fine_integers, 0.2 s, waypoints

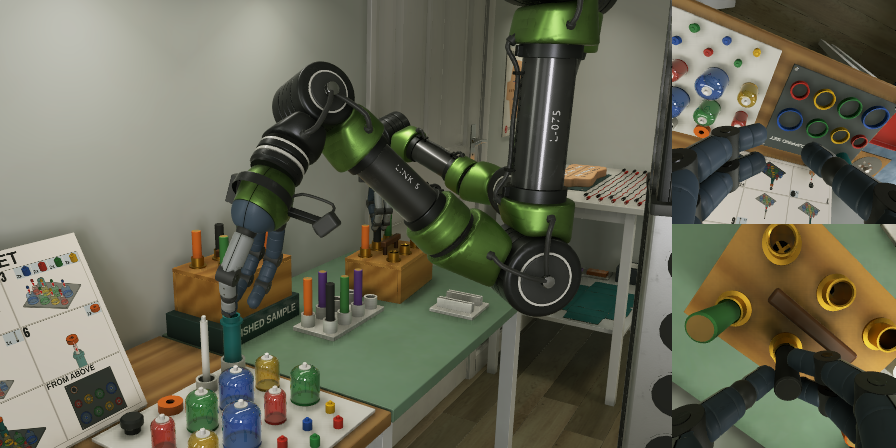R 503 -423 152, -1 2 -100, -63 78 2, 9, tips 0 -14 145, 12 11 147, -12 13 146. L 362 450 285, 27 8 -96, -10 99 5, 25, tips 0 21 145, 12 -21 146, -12 -20 146. Base. Camera -18 1077 554, 37 -89 -25, -92 -39 0
50300,-42279,15162,10500,-29553,-320,872,0,-1392,14465,1152,1114,14655,-1151,1266,14613,36226,45011,28458,-1319,28640,951,2470,0,2131,14511,1152,-2067,14645,-1151,-2030,14647,0,0,0

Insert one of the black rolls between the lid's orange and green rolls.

50318,-42285,15003,10494,-29556,-338,1392,0,-1686,14463,1152,1475,14656,-1151,1623,14613,36233,44969,28495,-1320,28638,942,2448,0,2151,14500,1151,-2077,14640,-1152,-2039,14642,-1,7,3
